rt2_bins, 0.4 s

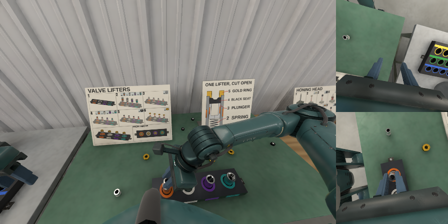R 266 -25 107, 0 42 -91, 100 0 0, 18. L 289 380 173, 0 0 -100, 0 100 0, 50. Base. Head -7 38. Camera 115 -10 511, 78 -10 -62, -12 -99 0

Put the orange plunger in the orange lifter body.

0 129 128 117 128 128 128 254 128 128 128 128 128 128 140 128 128 128 128 128
